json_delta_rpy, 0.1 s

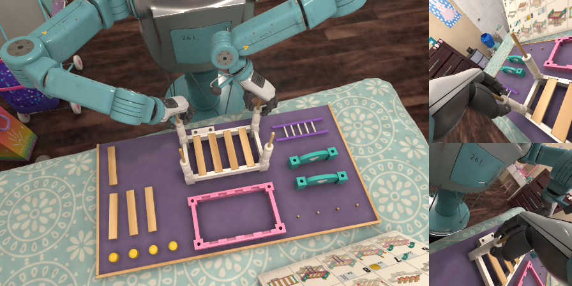R 478 -116 168, 0 0 -100, -44 90 0, 19, tips 15 29 125, 24 64 126, 6 64 125. L 477 117 166, 0 0 -100, -42 -91 0, 20, tips 15 -29 125, 24 -63 126, 6 -64 126. Base. Camera 916 -66 876, -45 5 -89, 18 98 -3

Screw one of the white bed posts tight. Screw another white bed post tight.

{"right": {"rotation": {"roll": 0.1, "pitch": 0.0, "yaw": 2.9}, "grip": 0.04, "thumb": {"thumb_x": 0.3, "thumb_y": 1.2, "thumb_z": -1.4}, "index": {"index_x": -0.4, "index_y": -3.3, "index_z": -0.7}, "middle": {"middle_x": 0.0, "middle_y": -2.9, "middle_z": -0.5}}, "left": {"position": {"x": 0.3, "y": -0.2, "z": -0.4}, "rotation": {"roll": 0.0, "pitch": -0.1, "yaw": 2.7}, "grip": 0.17, "middle": {"middle_x": 0.0, "middle_y": 1.7, "middle_z": -0.4}}}
